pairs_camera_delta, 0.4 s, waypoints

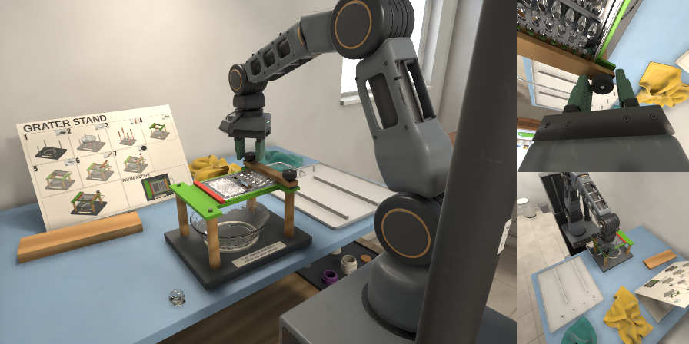R -21 -46 861, 2 93 37, -95 -10 30, 40. Base. Camera 1305, -2 -93 -36

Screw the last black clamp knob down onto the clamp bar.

position x=+0 y=+0 z=+1 rotation rx=-1.1 ry=-50.9 rz=-19.9 | base forward=+0 left=+0 turn_left=+0.0
